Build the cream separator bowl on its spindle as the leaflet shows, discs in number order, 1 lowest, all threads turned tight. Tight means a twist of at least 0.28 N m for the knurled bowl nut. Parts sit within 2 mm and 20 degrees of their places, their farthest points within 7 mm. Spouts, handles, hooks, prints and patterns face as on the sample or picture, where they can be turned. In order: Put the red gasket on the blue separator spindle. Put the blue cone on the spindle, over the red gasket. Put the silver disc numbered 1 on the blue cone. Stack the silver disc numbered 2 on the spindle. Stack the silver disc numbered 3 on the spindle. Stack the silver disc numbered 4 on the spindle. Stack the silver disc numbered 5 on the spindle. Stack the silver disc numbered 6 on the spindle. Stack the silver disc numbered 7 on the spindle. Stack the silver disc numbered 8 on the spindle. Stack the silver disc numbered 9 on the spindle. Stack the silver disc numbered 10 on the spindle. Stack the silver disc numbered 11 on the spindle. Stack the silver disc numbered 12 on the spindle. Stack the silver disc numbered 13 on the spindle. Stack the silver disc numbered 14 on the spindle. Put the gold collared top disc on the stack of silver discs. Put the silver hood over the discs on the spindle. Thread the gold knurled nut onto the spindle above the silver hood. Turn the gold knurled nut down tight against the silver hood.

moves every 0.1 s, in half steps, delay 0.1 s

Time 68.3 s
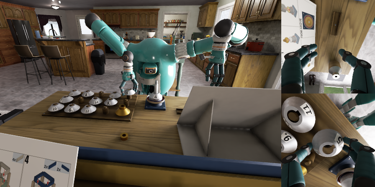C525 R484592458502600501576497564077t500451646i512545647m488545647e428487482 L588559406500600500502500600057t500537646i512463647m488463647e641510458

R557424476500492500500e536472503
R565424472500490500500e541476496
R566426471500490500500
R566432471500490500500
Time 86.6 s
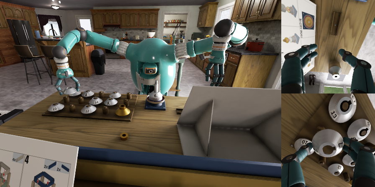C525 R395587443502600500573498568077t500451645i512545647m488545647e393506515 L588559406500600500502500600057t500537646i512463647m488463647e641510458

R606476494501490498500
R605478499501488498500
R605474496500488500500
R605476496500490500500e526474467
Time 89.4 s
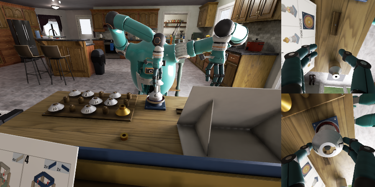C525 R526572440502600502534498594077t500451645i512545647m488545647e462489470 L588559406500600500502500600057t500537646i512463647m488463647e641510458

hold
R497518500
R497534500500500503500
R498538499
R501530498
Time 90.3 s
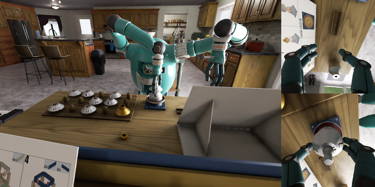C525 R526583440500600502534498594077t500451645i512545647m488545647e464494466 L588559406500600500502500600057t500537646i512463647m488463647e641510458

R500534500t500502500i500498500m500498500
R500528500t500499500i500501500m500501500
R499514502t500498500i500502500m500502500
R499504502t500497500i500503500m500503500
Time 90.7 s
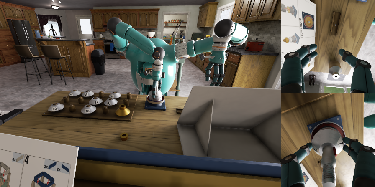C525 R526590440500600502534498594079t500450645i512546647m488546647e465497465 L588559406500600500502500600057t500537646i512463647m488463647e641510458

Rt500496500i500505500m500504500
Rt500497500m500504500
Rt500499500
R497498500t500499500i500503500m500504500
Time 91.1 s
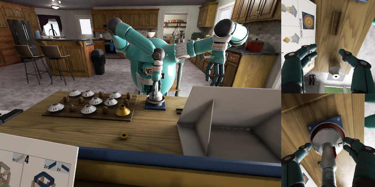C525 R526590440500600502534498594087t500446645i512550647m488550647e464497465 L588559406500600500502500600057t500537646i512463647m488463647e641510458

R482482506i500503500
R465464513
R444452520
R430454524
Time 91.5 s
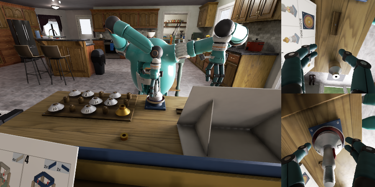C525 R521585442501600502534498594090t500446645i512553647m488553647e457492468 L588559406500600500502500600057t500537646i512463647m488463647e641510458

R413472526502504501500
R402490525502510501500e418478540
R396502523501514498500e415486543
R396508523501514498500
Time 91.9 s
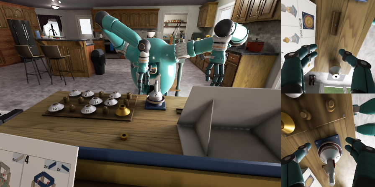C525 R501580447501600502538498592091t500445645i512553647m488553647e438487477 L588559406500600500503500600057t500537646i512463647m488463647e641510458

R396510523502514501500
R396510523502514501500
R397510521500514500500
R396510523500516500500
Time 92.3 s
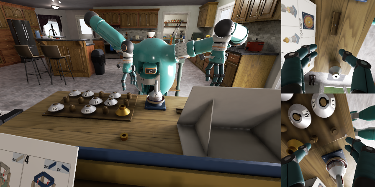C525 R478582452502600502548498588091t500445645i512553647m488553647e419488489 L588559406500600500502500600057t500537646i512463647m488463647e641510458

R396510523502516501500
R396512523502514501500e426532569
R397512521500514500500e429538574
R396510523500514500500e438534579
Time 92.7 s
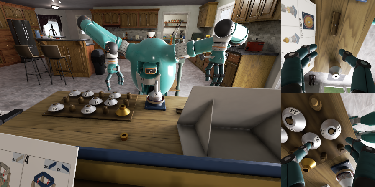C525 R455584456502600502558498582091t500445645i512553647m488553647e403495505 L588559406500600500502500600057t500537646i512463647m488463647e641511458

R396510523500514500500e445540579
R397510521500514500500e451546579
R397510521502516501500
R397510521500516503500
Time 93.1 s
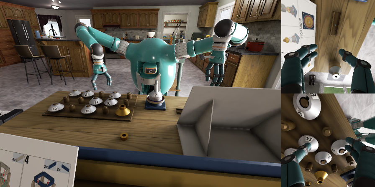C525 R432586461503600501566497575091t500445645i512553647m488553647e392504522 L588559406500600500502500600057t500537646i512463647m488463647e641510458

R400520521499516502500
R408532520500516500500
R436550513500514500500
R467564507499512502500
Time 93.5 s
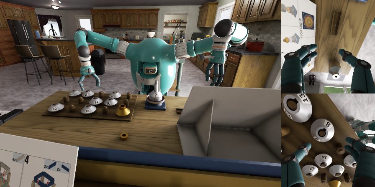C525 R411592465503600501575497566091t500445645i512553647m488553647e388510533 L588559406500600500502500600057t500537646i512463647m488463647e641510458

R489558501
R497544500
R500524500
hold
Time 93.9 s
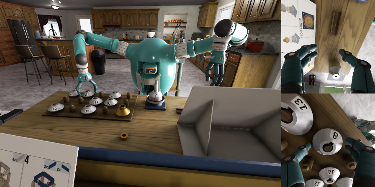C525 R408603466502600500578498563091t500445645i512553647m488553647e388512530 L588559406500600500502500600057t500537646i512463647m488463647e641510458

hold
R500500500
R498502499t500506500i500497500m500496500
Rt500507500i500496500m500495500
Ri500496500
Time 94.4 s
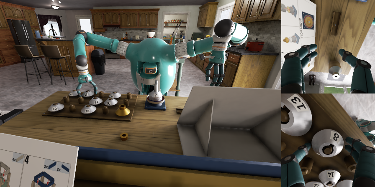C525 R408604466502600500578498563086t500448645i512552647m488552647e388512530 L588559406500600500502500600057t500537646i512463647m488463647e641510458

Rt500502500i500496500m500495500
Ri500496500m500495500
Rt500501500i500496500m500495500
Rt500497500i500495500m500501500
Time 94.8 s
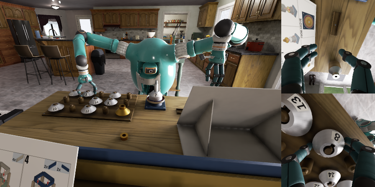C525 R408604466502600500578498563079t500451645i512548647m488547647e388512530 L588559406500600500502500600057t500537646i512463647m488463647e641510458

hold
Rt500503500i500499500m500498500
Rt500509500i500498500m500494500
R500496500t500512500i500496500m500492500
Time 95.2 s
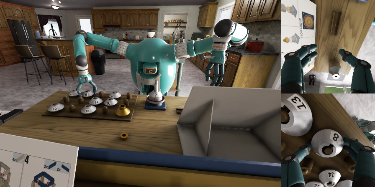C525 R408604466502600500578498563078t500451645i512546647m488546647e388512530 L588559406500600500502500600057t500537646i512463647m488463647e641510458

R500474500i500494500
R504450498500502500500t500510500i500492500m500492500
R519434495
R539430492500504500500
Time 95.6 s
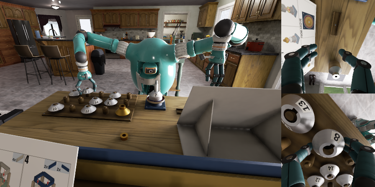C525 R410594465502600500578498562076t500452646i512545647m488545647e388511533 L588559406500600500502500600057t500537646i512463647m488463647e641510458

R568444485
R590460479503502500500
R600468477503504500500
R603470476500504500500e527462433
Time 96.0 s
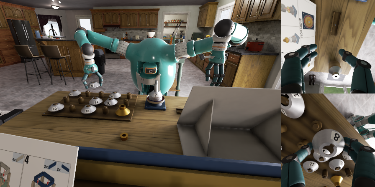C525 R428584461502600501580498560075t500452646i512545647m488545647e391506524 L588559406500600500502500600057t500537646i512463647m488463647e641510458

R603470476e534460430
R601470478500504500500e540460430
R601470478
R601470475498504499500
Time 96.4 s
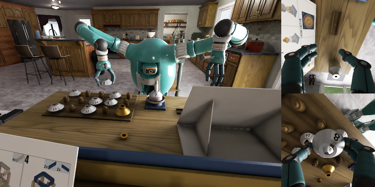C525 R450578456502600501581498558075t500452646i512545647m488544647e400497508 L588559406500600500502500600057t500537646i512463647m488463647e641510458

R601470475498504499500
R601468478e565464437
R601470478500504500500e570466440
R601470475e574468444
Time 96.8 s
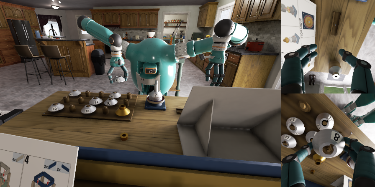C525 R473571452502600500583499556075t500453646i512545647m488544647e414489493 L588559406500600500503500600057t500537646i512463647m488463647e641510458

R601470475500504497500
R603468476498504499500
R601474478
R601474478498502499500
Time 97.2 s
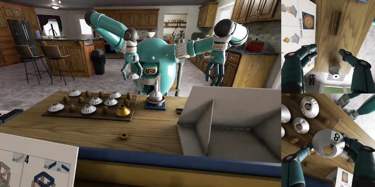C525 R495565447502600500584498554075t500453646i512545647m488544647e432485482 L588559406500600500502500600057t500537646i512463647m488463647e641510458

R603478476498504499500
R603484476498504499500
R601492478498504499500e593500472
R593500479e587506477
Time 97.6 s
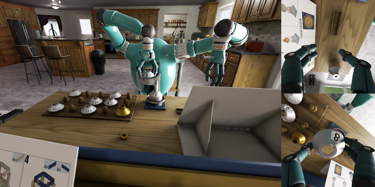C525 R518561442502600500586498551074t500453646i512545647m488544647e452484474 L588559406500600500502500600057t500537646i512463647m488463647e641510458

R561520484e559514480
R528540494
R507548498
R500546500
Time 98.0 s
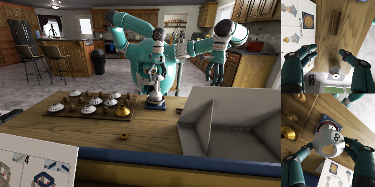C525 R527568440502600500586498551074t500453646i512545647m488544647e461487471 L588559406500600500503500600057t500537646i512463647m488463647e641510458

R498528499
hold
hold
hold
R498510499499498512500
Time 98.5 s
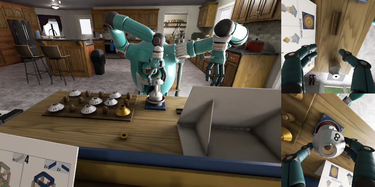C525 R527572440503600500586498551073t500453646i512544647m488543647e461489470 L588559406500600500502500600057t500537646i512463647m488463647e641510458

R498522499497496520500
R500532500499498514500
R500538500
R498536499
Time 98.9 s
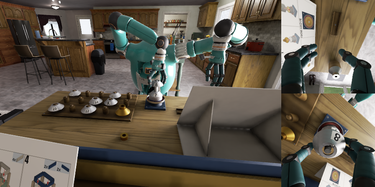C525 R526577440493600499585506552073t500454646i512544647m488543647e467491468 L588559406500600500502500600057t500537646i512463647m488463647e641510458

R499532502
R502534501
R500536500t500506500i500496500m500496500
R500534500t500497500i500502500m500502500
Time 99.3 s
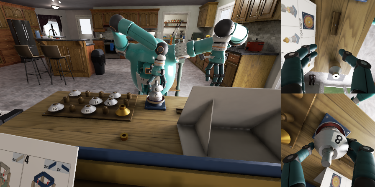C525 R526585440493600499585506552062t500460646i512540647m488539647e468494466 L588559406500600500502500600057t500537646i512463647m488463647e641510458

R500530500t500493500i500505500m500505500
R500520500t500492500i500507500m500506500
R497512500t500494500i500506500m500505500
Rt500495500i500505500m500505500
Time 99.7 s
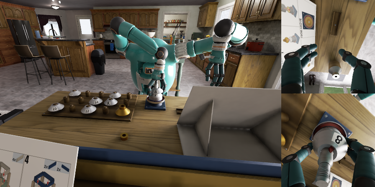C525 R526589440494600499585506552077t500452646i512546647m488545646e469496465 L588559406500600500502500600057t500537646i512463647m488463647e641510458

Rt500495500i500505500m500507500
Rt500497500m500507500
Rt500499500m500504500
R499496502t500498500i500503500m500502500
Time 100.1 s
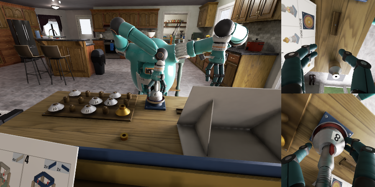C525 R526590440493600499585506552088t500447646i512551647m488552647e469496465 L588559406500600500502500600057t500537646i512463647m488463647e641510458

R492482514m500501500
R481466531
R471456546
R461454553
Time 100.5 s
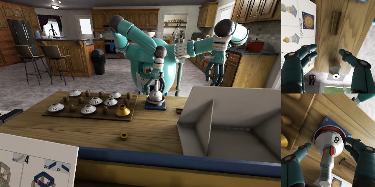C525 R523585444493600499585506552091t500445646i512553647m488553647e464490469 L588559406500600500502500600057t500537646i512463647m488463647e641510458

R439472536501498498500
R416490513
R404506493502496497500
R404512480502494497500
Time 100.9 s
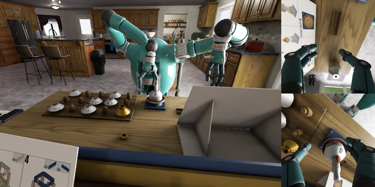C525 R508580450494600499584505554091t500445646i512553647m488553647e447486474 L588559406500600500502500600057t500537646i512463647m488463647e641510458

R402516476502494497500
R402516476501496498500e423516524
R402516476501496498500e425518528
R403514475502496497500e429522528
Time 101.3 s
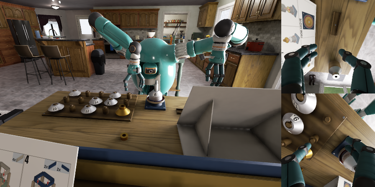C525 R487583445497600499582503557091t500445646i512553647m488553647e429490479 L588559406500600500502500600057t500537646i512463647m488463647e641510458

R401516473502496497500
R405518476500494497500
R410526478500494497500
R419538480501496496500
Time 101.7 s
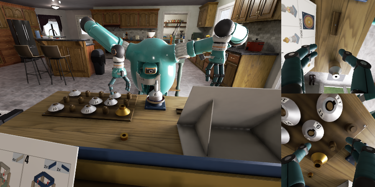C525 R466587439500600500580500560091t500445646i512553647m488553647e415497486 L588559406500600500502500600057t500537646i512463647m488463647e641510458

R446554485501496498500
R473562492501496498500
R492556497
R497542500
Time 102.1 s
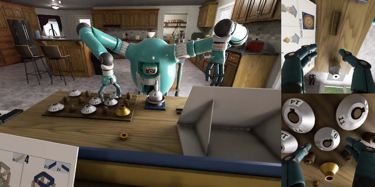C525 R455599436503600501578497562091t500445646i512553647m488553647e411505485 L588559406500600500502500600057t500537646i512463647m488463647e641510458

R500522500
hold
hold
hold
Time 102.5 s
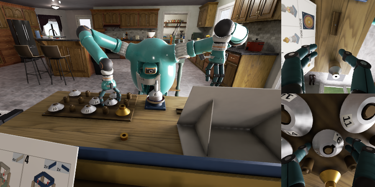C525 R455603436503600501578497562091t500445646i512553647m488553647e411506484 L588559406500600500502500600057t500537646i512463647m488463647e641510458

hold
R501502498t500505500i500496500m500496500
Rt500506500i500495500m500495500
Rm500495500
Ri500495500m500495500
Ri500495500m500495500
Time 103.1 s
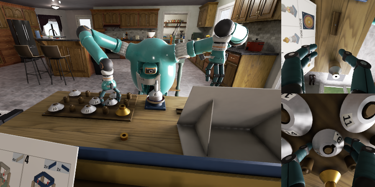C525 R456603436503600501578497562080t500451646i512548647m488548646e411506483 L588559406500600500502500600057t500537646i512463647m488463647e641510458

Rt500501500i500495500m500495500
Rt500497500i500495500m500499500
Rt500502500i500499500m500498500
Rt500507500i500498500m500496500
Rt500511500i500495500m500493500
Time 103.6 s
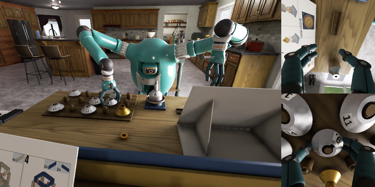C525 R456603436503600501578497562078t500451646i512545647m488546646e411506483 L588559406500600500502500600057t500537646i512463647m488463647e641510458

R500496500
R500474500t500510500i500492500m500491500e501484508
R504448501e502468517
R519430502500498500500
R539424502500496500500
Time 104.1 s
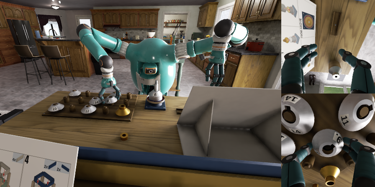C525 R456596436503600501578497562077t500451646i512545647m488545647e412501486 L588559406500600500503500600057t500537646i512463647m488463647e641510458

R563432504500496500500
R584440503500496500500
R594444503
R594446503500498500500
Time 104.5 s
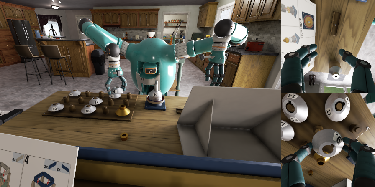C525 R471581437502600501576498565077t500451646i512545647m488545647e421493483 L588559406500600500502500600057t500537646i512463647m488463647e641510458

R593446504500496500500e562466480
R595446506500496500500e566468481
R596448504500496497500e568472482
R597452503500496497500
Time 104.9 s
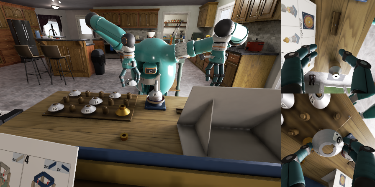C525 R492569438502600501574498567077t500451646i512545647m488545647e435487479 L588559406500600500502500600057t500537646i512463647m488463647e641510458

R600460502500496500500
R603472505
R603484505500496500500
R596498504
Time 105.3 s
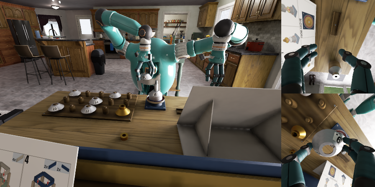C525 R514561439502600501573498569077t500451646i512545647m488545647e453484474 L588559406500600500502500600057t500537646i512463647m488463647e641510458

R564518502498498499500
R530538501
R508548499
R500546500
